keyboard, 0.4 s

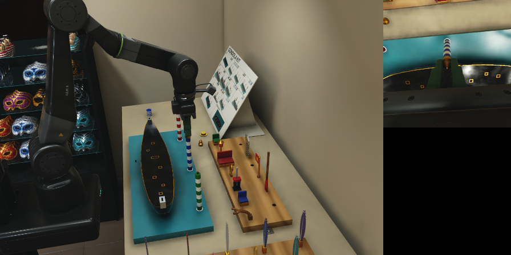R -45 623 1069, 0 100 0, 17 0 -99, 13. Base. Camera 805, -2 50 87, 100 5 0

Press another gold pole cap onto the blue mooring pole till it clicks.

> d1 r7 z20
